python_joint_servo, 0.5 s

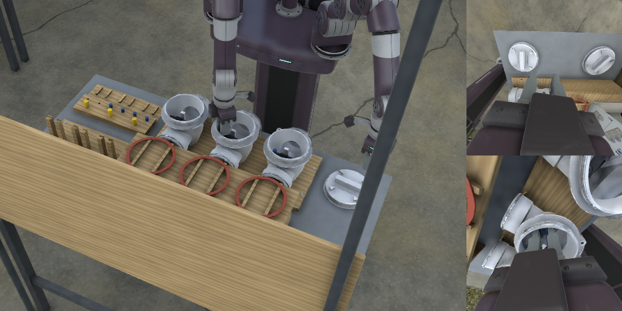R joints -26 18 58 84 -1 20 71, 361 -45 157, -1 -1 -100, -70 -71 1, 17. L joints 35 40 -2 103 0 38 45, 408 434 282, 0 0 -100, 99 -17 0, 30. Torso joints 829. Base. Camera 1574 491 1559, -61 -25 -76, -41 91 3
right.servo_j([-0.447, 0.312, 1.020, 1.473, -0.011, 0.344, 1.234])
right.gripper.move(0.017)
left.servo_j([0.613, 0.692, -0.033, 1.806, 0.000, 0.671, 0.792])
left.gripper.move(0.030)
torso.move(0.829)
base.move(0.000, 0.000, 0.000)

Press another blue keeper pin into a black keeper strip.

right.servo_j([-0.255, 0.111, 1.017, 1.652, 0.010, 0.363, 1.022])
right.gripper.move(0.023)
left.servo_j([0.612, 0.692, -0.033, 1.806, -0.001, 0.671, 0.794])
